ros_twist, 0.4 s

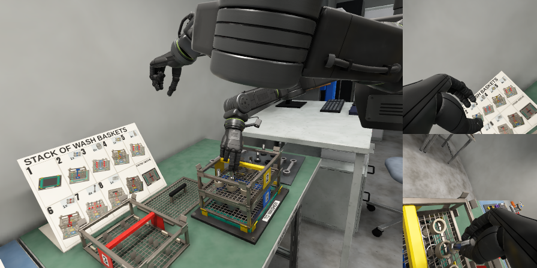R 422 168 175, 18 12 -98, -50 87 2, 6, tips 12 31 104, 20 49 105, 5 50 105, -8 36 47, -19 35 43. L 560 280 431, 37 0 -93, -93 0 -37, 26, tips 12 -20 105, 20 -59 105, 5 -58 105, -9 -34 56, -18 -33 50. Base. Camera 97 729 502, 58 -75 -31, -80 -59 -8

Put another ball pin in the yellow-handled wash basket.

right_twist: {linear: {x: 0.001, y: 0.001, z: -0.054}, angular: {x: 0.08, y: 0.04, z: 0.00}}
right_gripper: {position: 0.000}
right_thumb: {thumb_x: 0.000, thumb_y: 0.000, thumb_z: 0.000}
right_index: {index_x: 0.000, index_y: 0.000, index_z: 0.000}
right_middle: {middle_x: 0.000, middle_y: 0.000, middle_z: 0.000}
right_ring: {ring_x: 0.000, ring_y: 0.000, ring_z: 0.000}
right_little: {little_x: 0.000, little_y: 0.000, little_z: 0.000}
left_twist: {linear: {x: 0.000, y: 0.000, z: 0.000}, angular: {x: 0.00, y: 0.00, z: 0.00}}
left_gripper: {position: 0.026}
left_thumb: {thumb_x: 0.000, thumb_y: 0.000, thumb_z: 0.000}
left_index: {index_x: 0.000, index_y: 0.000, index_z: 0.000}
left_middle: {middle_x: 0.000, middle_y: 0.000, middle_z: 0.000}
left_ring: {ring_x: 0.000, ring_y: 0.000, ring_z: 0.000}
left_little: {little_x: 0.000, little_y: 0.000, little_z: 0.000}
cmd_vel: {linear: {x: 0.000, y: 0.000}, angular: {z: 0.000}}
